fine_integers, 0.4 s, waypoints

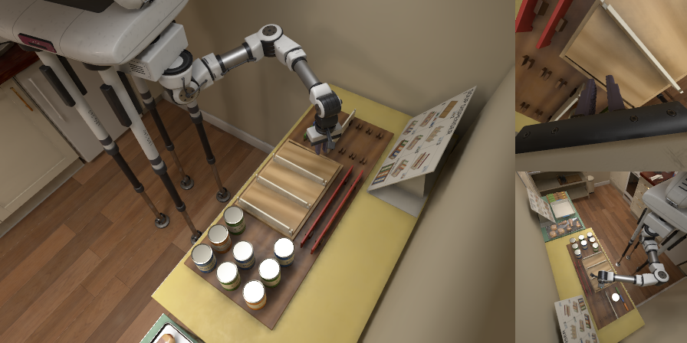R 756 53 122, 0 0 -100, -72 -69 0, 17. Base. Camera 905 -682 1093, -28 48 -83, 91 42 -6
75555,5296,12194,-28887,12261,-4,1715,0,0,0

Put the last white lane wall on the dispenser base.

76522,11326,11905,-25531,18302,-21,1715,0,-2,0
